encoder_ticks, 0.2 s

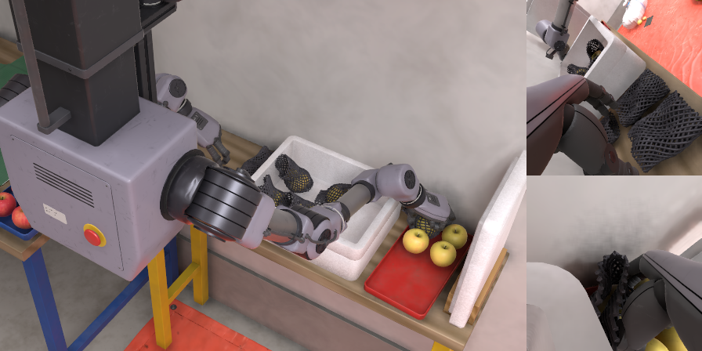R joints 37 7 43 -27 -53 62, 662 -417 28, 9 0 -100, 62 -78 5, 56, tips 15 10 124, 23 80 126, 5 82 126, -12 41 61, -27 39 55. L joints 16 -5 105 33 -103 -82, 498 142 101, 26 0 -97, 0 100 0, 82, tips 15 2 124, 25 -95 126, 5 -95 126, -11 -40 66, -27 -38 59. Torso joints 518. Base. Camera -653 -692 1376, 63 36 -69, 53 -85 3
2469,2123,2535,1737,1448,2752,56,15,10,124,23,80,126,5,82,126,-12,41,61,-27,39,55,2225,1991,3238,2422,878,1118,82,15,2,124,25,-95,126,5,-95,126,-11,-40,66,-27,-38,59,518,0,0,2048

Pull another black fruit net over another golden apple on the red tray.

2463,2121,2538,1732,1451,2758,41,16,19,124,23,76,126,5,77,124,-11,41,61,-27,39,55,2225,1992,3239,2423,877,1119,82,15,2,125,25,-95,126,5,-95,126,-11,-40,66,-27,-38,60,518,0,0,2048
